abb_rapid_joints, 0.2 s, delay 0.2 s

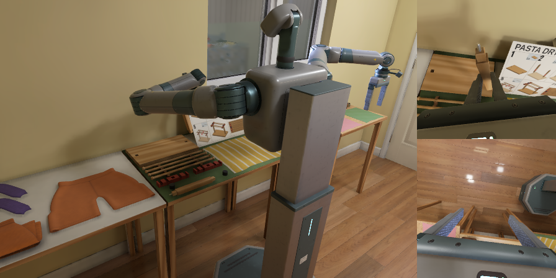R joints 100 49 84 92 -96 -88 -141, 84 -822 1068, 0 0 -100, 0 100 0, 128. L joints 76 25 -79 109 47 -92 -86, 684 59 1028, 55 -3 -84, 22 -96 17, 23. Torso joints 772. Base. Camera -695 867 1622, 73 -52 -44, -57 -82 2
T_ROB_R: MoveAbsJ [99.8,49.0,84.0,92.1,-96.3,-88.4,-141.4], vmax, fine, tool0;
T_ROB_R: g_MoveTo 128.0;
T_ROB_L: MoveAbsJ [76.3,25.4,-78.6,109.4,47.4,-91.7,-85.5], vmax, fine, tool0;
T_ROB_L: g_MoveTo 23.0;
Set_torso [772.4];
Set_base [0.0,0.0,0.0];

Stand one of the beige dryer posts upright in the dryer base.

T_ROB_L: MoveAbsJ [76.8,21.4,-87.2,106.2,34.1,-87.1,-93.3], vmax, fine, tool0;
T_ROB_L: g_MoveTo 0.0;
Set_base [-0.1,0.2,0.0];
